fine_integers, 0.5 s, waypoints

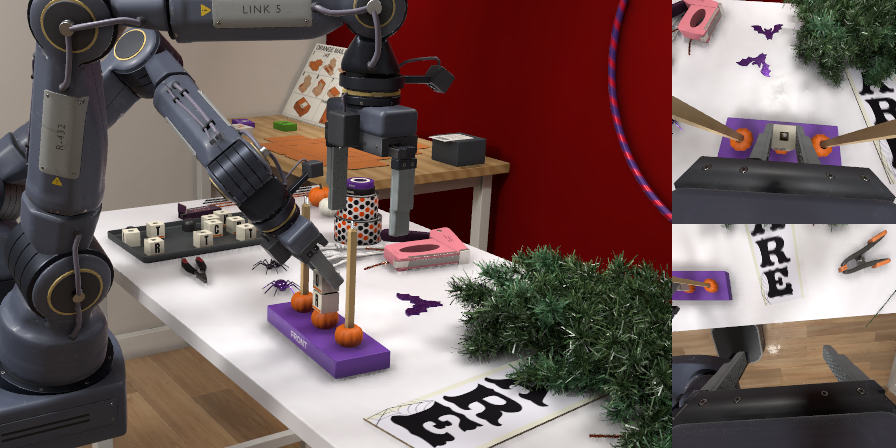R 321 -501 302, 0 0 -100, 0 -100 0, 110. L 464 -204 112, 64 -6 -77, -9 -100 0, 29. Base. Camera -254 -1316 571, 53 80 -27, 84 -54 3
32106,-50129,30240,-31409,2,31,11000,46420,-20410,11213,29237,-1316,10562,2936,0,0,0

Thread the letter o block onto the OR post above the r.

32096,-50125,30238,-31418,1,15,11000,46356,-20394,11164,29238,-1316,10533,4436,-3,-1,0
